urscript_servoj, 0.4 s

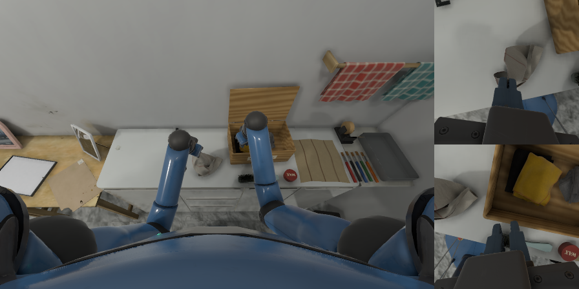R joints -12 13 111 -1 -111 -16, 522 -126 217, 22 3 -98, 46 -89 7, 14. L joints -16 2 121 0 -103 -7, 480 104 210, 34 -9 -94, -37 -93 -5, 2. Torso joints 767. Base. Head 0 58. Camera 99 0 882, 53 0 -85, 0 -100 0
servoj([-0.2052, 0.2255, 1.9332, -0.0135, -1.9379, -0.2844]) # right
rq_move(218) # right
servoj([-0.2766, 0.0401, 2.1196, -0.0070, -1.7976, -0.1197]) # left
rq_move(250) # left
set_torso([0.767])
set_base([0.000, 0.000, 0.0000])
set_head([0.0017, 1.0112])

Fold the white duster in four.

servoj([-0.2587, 0.1840, 1.9852, -0.0233, -1.9281, -0.3866]) # right
servoj([-0.2228, 0.0487, 2.2582, -0.0019, -1.8203, -0.0655]) # left
rq_move(246) # left
